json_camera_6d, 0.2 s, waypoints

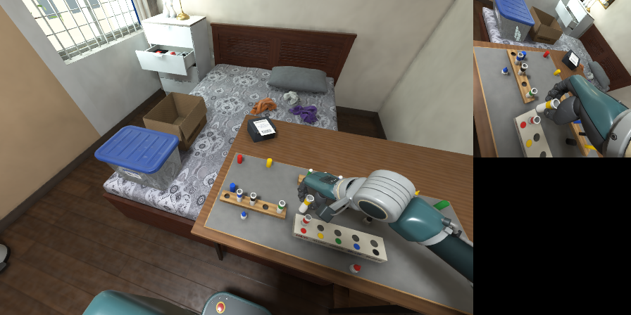R 210 129 528, 1 66 75, -38 -69 61, 13, tips 15 31 125, 24 59 125, 6 60 126, -10 42 56, -22 42 51. Base. Camera 1446, 0 -66 -75
{"arm": {"position": [0.210, 0.129, 0.528], "rotation": [-0.924, 0.292, -0.245, -0.382, -0.693, 0.612], "gripper": 0.013, "thumb": [0.015, 0.031, 0.125], "index": [0.024, 0.059, 0.125], "middle": [0.006, 0.060, 0.126], "ring": [-0.010, 0.042, 0.056], "little": [-0.022, 0.042, 0.051]}, "base": [0.000, 0.000, 0.000]}

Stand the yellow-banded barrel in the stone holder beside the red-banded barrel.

{"arm": {"position": [0.256, 0.149, 0.522], "rotation": [-0.942, 0.257, -0.217, -0.336, -0.707, 0.623], "gripper": 0.000, "thumb": [0.016, 0.041, 0.122], "index": [0.023, 0.054, 0.124], "middle": [0.006, 0.055, 0.124], "ring": [-0.011, 0.042, 0.056], "little": [-0.021, 0.042, 0.051]}, "base": [0.000, 0.000, 0.000]}
